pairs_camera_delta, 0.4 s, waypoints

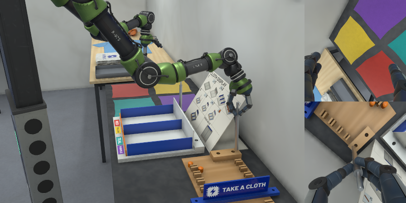R 361 44 1266, 2 91 41, -86 -19 47, 2, tips 0 -10 143, 12 7 146, -12 11 146. L 5 -307 1917, 35 63 69, -57 73 -38, 126, tips 0 75 145, 12 -74 147, -12 -74 147. Base. Camera 795, -2 -91 -41

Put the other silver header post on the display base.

R: position x=-25 y=-16 z=-11 rotation rx=-0.1 ry=-2.6 rz=-0.6 grip=-2 thumb thumb_x=+0 thumb_y=+19 thumb_z=-10 index index_x=+0 index_y=-16 index_z=-8 middle middle_x=+0 middle_y=-18 middle_z=-9 | L: position x=+0 y=+0 z=+0 | base forward=+0 left=+0 turn_left=+0.0
